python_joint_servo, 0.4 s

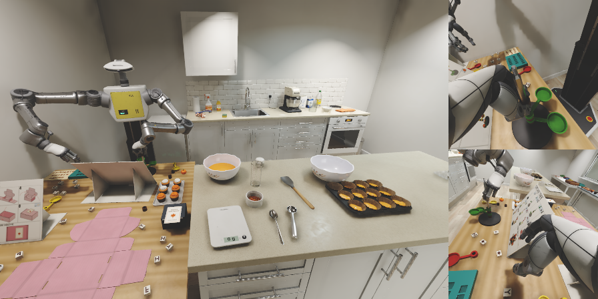R joints 70 85 -89 107 139 -43 -41, 514 -338 232, -32 22 -92, 57 82 0, 61, tips 12 12 134, 25 89 136, 7 90 135, -11 43 71. L joints 40 38 -47 114 95 -85 -25, 425 64 172, -38 9 -92, 24 97 0, 18, tips 16 -32 133, 26 -65 135, 7 -67 135, -11 -46 60. Torso joints 851. Base. Camera 1845 252 779, -86 29 -41, 32 95 -1
right.servo_j([1.227, 1.485, -1.560, 1.864, 2.421, -0.749, -0.717])
right.gripper.move(0.061)
right.move_thumb(0.012, 0.012, 0.134)
right.move_index(0.025, 0.089, 0.136)
right.move_middle(0.007, 0.090, 0.135)
right.move_ring(-0.011, 0.043, 0.071)
left.servo_j([0.695, 0.655, -0.816, 1.995, 1.661, -1.487, -0.444])
left.gripper.move(0.018)
left.move_thumb(0.016, -0.032, 0.133)
left.move_index(0.026, -0.065, 0.135)
left.move_middle(0.007, -0.067, 0.135)
left.move_ring(-0.011, -0.046, 0.060)
torso.move(0.851)
base.move(0.000, 0.000, 0.000)

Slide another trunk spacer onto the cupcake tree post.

right.servo_j([1.227, 1.486, -1.560, 1.865, 2.421, -0.748, -0.717])
right.move_index(0.025, 0.090, 0.136)
right.move_ring(-0.011, 0.044, 0.071)
left.servo_j([0.641, 0.623, -0.870, 1.911, 1.584, -1.445, -0.545])
left.gripper.move(0.003)
left.move_thumb(0.012, -0.049, 0.128)
left.move_index(0.025, -0.058, 0.133)
left.move_middle(0.006, -0.058, 0.131)
